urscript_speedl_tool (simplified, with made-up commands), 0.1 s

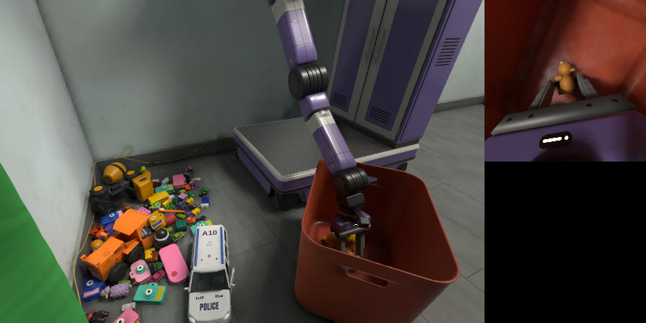R 358 660 506, 15 96 -25, -96 7 -28, 56. Camera 690, 1 52 86, 100 -1 0

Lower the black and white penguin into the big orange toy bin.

speedl(in_tool([0.000, 0.000, 0.000, 0.00, 0.00, 0.00]), a=5)
rq_move(126)
